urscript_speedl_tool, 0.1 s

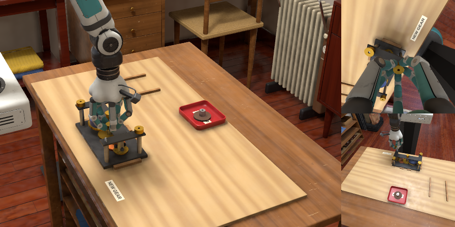R -151 840 1294, 1 100 0, -100 1 8, 19, tips 0 -16 146, 17 -6 145, 11 15 146, -11 14 146, -16 -5 146. Base. Camera 1748, 1 53 85, 100 -1 0

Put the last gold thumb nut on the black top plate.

speedl(in_tool([-0.005, 0.034, 0.070, 0.03, -0.01, -0.75]), a=5)
rq_move(248)
set_thumb([0.000, 0.000, 0.000])
set_index([0.000, 0.000, 0.000])
set_middle([0.000, 0.000, 0.000])
set_ring([0.000, 0.000, 0.000])
set_little([0.000, 0.000, 0.000])
set_base([0.000, 0.000, 0.00])
